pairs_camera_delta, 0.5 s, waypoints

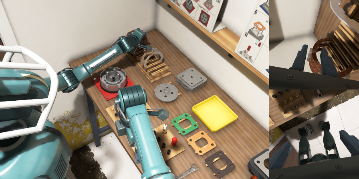R -6 160 870, 1 66 75, 32 71 -63, 110. L 42 -261 1459, 39 -30 87, -45 76 47, 30. Base. Camera 1047, 0 -66 -75

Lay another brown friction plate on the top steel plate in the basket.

R: position x=+0 y=+0 z=+0 | L: position x=+7 y=-9 z=+20 rotation rx=-0.2 ry=+0.2 rz=-0.2 | base forward=+0 left=+0 turn_left=+0.0
